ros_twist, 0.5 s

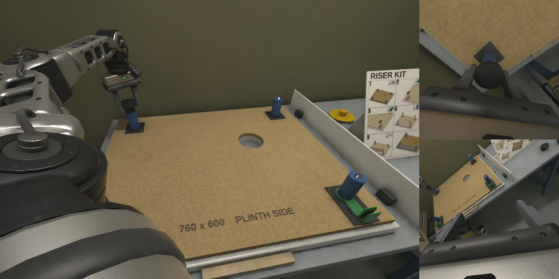R 296 -258 1137, 52 62 -58, 63 -74 -22, 110. L 272 729 903, 0 0 -100, -100 -9 0, 52. Base. Head 50 38. Camera 95 66 1233, 51 60 -62, 77 -64 0

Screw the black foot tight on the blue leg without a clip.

right_twist: {linear: {x: 0.000, y: 0.000, z: 0.000}, angular: {x: 0.00, y: 0.00, z: 0.00}}
right_gripper: {position: 0.110}
left_twist: {linear: {x: 0.001, y: 0.000, z: 0.000}, angular: {x: 0.00, y: 0.00, z: -1.28}}
left_gripper: {position: 0.047}
cmd_vel: {linear: {x: 0.000, y: 0.000}, angular: {z: 0.000}}
head: {pan: 0.00, tilt: 0.00}
